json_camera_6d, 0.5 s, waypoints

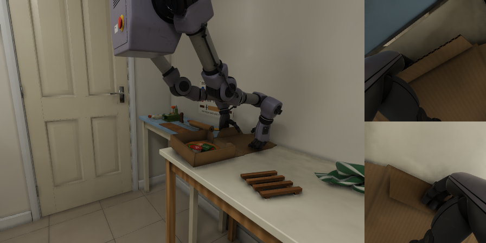R 389 89 1077, -27 31 91, 13 95 -29, 63, tips 15 9 124, 24 87 125, 5 87 124, -14 84 121, -36 85 110. L 313 79 1184, 48 70 -53, 34 -70 -63, 57, tips 15 -9 124, 24 -84 125, 5 -80 125, -14 -84 122, -37 -90 108. Base. Camera 370, 2 -98 -22
{"right": {"position": [0.389, 0.089, 1.077], "rotation": [0.955, -0.047, 0.294, 0.135, 0.949, -0.286], "gripper": 0.063, "thumb": [0.015, 0.009, 0.124], "index": [0.024, 0.087, 0.125], "middle": [0.005, 0.087, 0.124], "ring": [-0.014, 0.084, 0.121], "little": [-0.036, 0.085, 0.110]}, "left": {"position": [0.313, 0.079, 1.184], "rotation": [0.808, -0.124, 0.576, 0.339, -0.702, -0.626], "gripper": 0.057, "thumb": [0.015, -0.009, 0.124], "index": [0.024, -0.084, 0.125], "middle": [0.005, -0.080, 0.125], "ring": [-0.014, -0.084, 0.122], "little": [-0.037, -0.090, 0.108]}, "base": [0.000, 0.000, 0.000]}

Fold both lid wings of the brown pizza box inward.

{"right": {"position": [0.380, 0.104, 1.081], "rotation": [0.954, -0.045, 0.296, 0.124, 0.959, -0.253], "gripper": 0.081, "thumb": [0.015, 0.009, 0.124], "index": [0.025, 0.100, 0.124], "middle": [0.005, 0.110, 0.125], "ring": [-0.014, 0.084, 0.121], "little": [-0.036, 0.085, 0.110]}, "left": {"position": [0.305, 0.074, 1.199], "rotation": [0.780, -0.120, 0.614, 0.352, -0.726, -0.590], "gripper": 0.063, "thumb": [0.015, -0.009, 0.124], "index": [0.024, -0.083, 0.125], "middle": [0.005, -0.090, 0.125], "ring": [-0.014, -0.085, 0.122], "little": [-0.033, -0.071, 0.111]}, "base": [0.000, 0.000, -0.001]}
